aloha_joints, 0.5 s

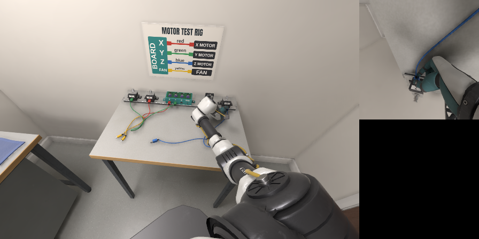R joints 26 29 59 -20 -72 -104, 453 -661 41, 14 -99 -10, -3 9 -100, 0, tips 16 37 124, 16 58 125, 6 45 63, -10 43 56, -22 42 51. Torso joints 349. Base. Head -34 45. Camera 76 -51 631, 56 -40 -72, -56 -83 2
[0.450, 0.510, 1.035, -0.345, -1.251, -1.809, 0.00, 0.016, 0.037, 0.124, 0.016, 0.058, 0.125, 0.006, 0.045, 0.063, -0.010, 0.043, 0.056, -0.022, 0.042, 0.051, 0.349, 0.000, 0.000, 0.000, -0.598, 0.777]

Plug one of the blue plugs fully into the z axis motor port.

[0.491, 0.507, 0.970, -0.357, -1.220, -1.815, 0.00, 0.017, 0.053, 0.118, 0.019, 0.041, 0.118, 0.006, 0.045, 0.063, -0.011, 0.042, 0.056, -0.021, 0.042, 0.051, 0.349, 0.000, 0.000, 0.000, -0.598, 0.777]
